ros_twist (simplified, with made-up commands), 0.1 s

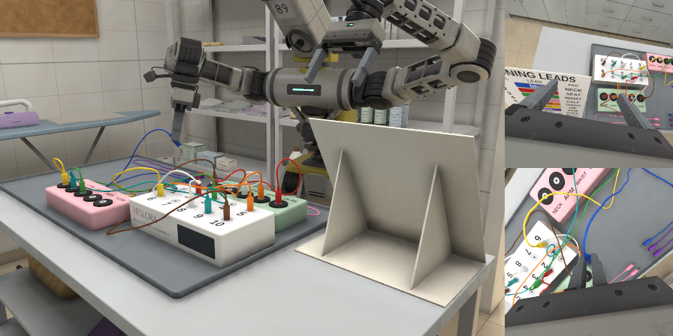R 534 -131 190, 15 -15 -98, -67 -74 1, 11. L 503 283 339, 60 -16 -79, -25 -97 0, 110. Base. Camera 1294 659 388, -78 -57 -26, -58 81 -2

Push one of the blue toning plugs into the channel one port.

right_twist: {linear: {x: 0.133, y: 0.165, z: -0.039}, angular: {x: -0.68, y: -0.82, z: 0.39}}
right_gripper: {position: 0.000}
left_twist: {linear: {x: 0.000, y: 0.000, z: 0.000}, angular: {x: 0.00, y: 0.00, z: 0.00}}
left_gripper: {position: 0.110}
cmd_vel: {linear: {x: 0.000, y: 0.000}, angular: {z: 0.00}}
